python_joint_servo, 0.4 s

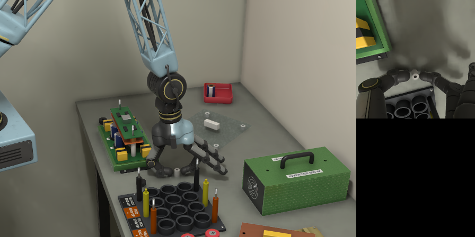R joints 16 35 0 130 -12 8 23, 552 -150 8, 11 -6 -99, 87 -47 12, 19, tips 0 -24 158, 30 125 157, 0 18 160, -30 124 157. Torso joints 540. Base. Camera -179 -1329 922, 46 75 -47, 86 -52 2
arm.servo_j([0.288, 0.604, 0.006, 2.273, -0.202, 0.148, 0.407])
arm.gripper.move(0.019)
arm.move_thumb(0.000, -0.024, 0.158)
arm.move_index(0.030, 0.125, 0.157)
arm.move_middle(0.000, 0.018, 0.160)
arm.move_ring(-0.030, 0.124, 0.157)
torso.move(0.540)
base.move(0.000, 0.000, 0.000)

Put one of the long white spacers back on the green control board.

arm.gripper.move(0.010)
arm.move_thumb(0.000, -0.021, 0.158)
arm.move_middle(0.000, 0.014, 0.160)
arm.move_ring(-0.030, 0.125, 0.157)
